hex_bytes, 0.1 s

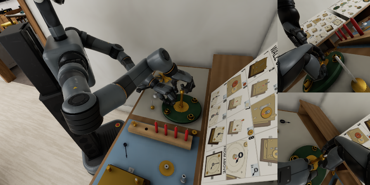R 142 492 543, -1 100 -1, 100 1 4, 30, tips 17 24 124, 26 70 125, 6 69 125, -13 40 64. L 95 594 547, 41 82 -40, -60 57 56, 2, tips 17 -33 107, 25 -61 109, 6 -44 75, -13 -40 67. Base. Camera 629, -9 66 75, 99 14 0

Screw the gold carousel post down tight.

7FB8048018088055A9B11800800800800800800800800800800800800800800800800800800ECB800800800800800800800800800800800800800800800
